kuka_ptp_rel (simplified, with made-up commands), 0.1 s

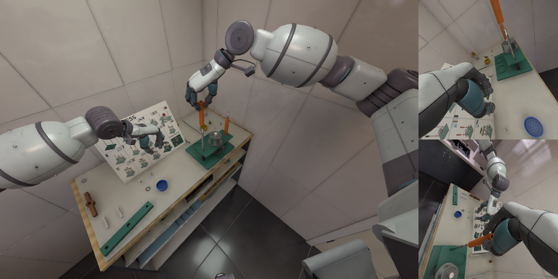R joints 94 55 -73 112 104 -65 -42, 610 -119 1231, 26 2 -97, -6 100 1, 11, tips 21 41 153, 33 71 154, 9 73 154. L joints 74 54 -74 117 63 -58 20, 612 118 1032, -1 1 -100, -72 69 1, 25, tips 22 -35 153, 34 -80 155, 9 -80 155. Torso joints 558. Base. Head -15 46. Camera 120 -21 1540, 67 -18 -72, -26 -97 0

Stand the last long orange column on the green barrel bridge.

R: PTP_REL {A1 -0.53, A2 -0.18, A3 0.00, A4 -0.66, A5 0.64, A6 -0.12, A7 -0.39}
R: GRIP(0.0)
